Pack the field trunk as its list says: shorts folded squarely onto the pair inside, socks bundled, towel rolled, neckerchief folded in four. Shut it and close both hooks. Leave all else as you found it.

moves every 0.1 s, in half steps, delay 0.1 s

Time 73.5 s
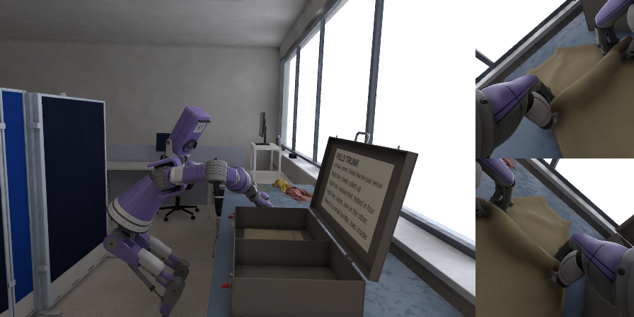C508 R540637647501600500598499519011t516537623i521562625m504564624r487561622e479562581 L539637694501600499401501516010t516462622i521438624m504437624r488438622e475593763

R498512498t500501500i500498499m500500501r500498500 Lt500499500i500501500m500500501r500502500
Rt500505499i500496499m500499500r500497500 Lt501491498i500505499m500502500
Rt500503499i500497499 Lt501488496i500506498m500503499
Rt501508498i500494499m500498500 L498510502t502482493i500511497m500505499r500503500
Rt501514495i500490497m500496499 Lt502481492i499512496m500505498
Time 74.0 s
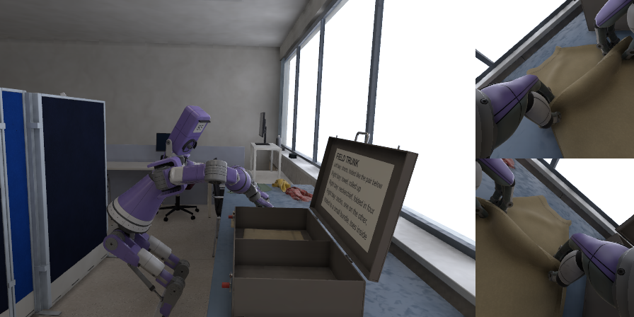C508 R540637647501600500598499519010t516537623i521561625m504563624r487560622e479562581 L539637694501600499401501516007t516461622i521439624m504438624r488439622e475593763

R498510498t503524489i499485494m500493497 L500512502t503475488i499516494m500507498
Rt503529485i499481492m501491496r500498500 L500512502t503473486i499518493m500508497r500503499
Lt504473486
R500512498500500502500 Lt504472486i499519493m501508497r500503499
Rt504528485i499481492m500492497r500498499 Lt504472485r500503499
Rt504529485 L500510502i499520492m501509497r500504499
